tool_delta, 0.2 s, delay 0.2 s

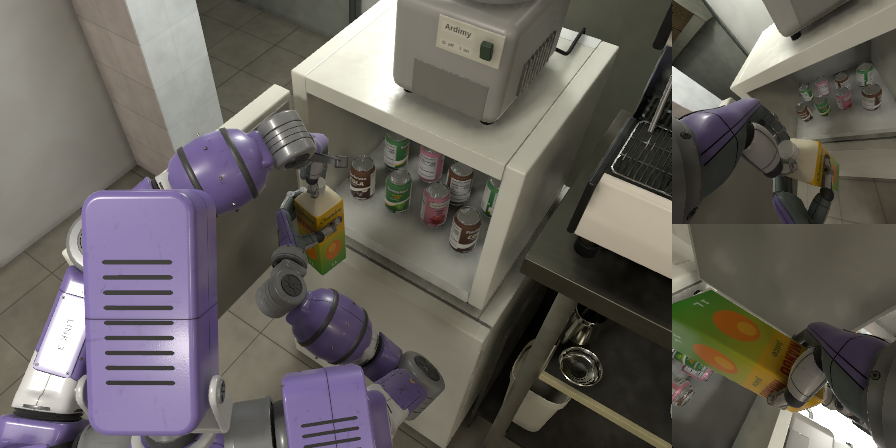R -49 864 744, 72 6 70, -70 2 72, 55, tips 16 10 124, 21 80 125, 5 80 125, -12 81 121. L -55 775 737, 0 100 0, -16 0 -99, 27, tips 15 -23 124, 21 -67 125, 4 -63 125, -12 -61 122. Camera 1155, -2 77 63, 100 3 0

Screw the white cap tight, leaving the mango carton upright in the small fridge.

R499500500500500500485t498529494i499483497m499490498r500496499 L500501500500500501482t501484497i500508499m500503498r500500500
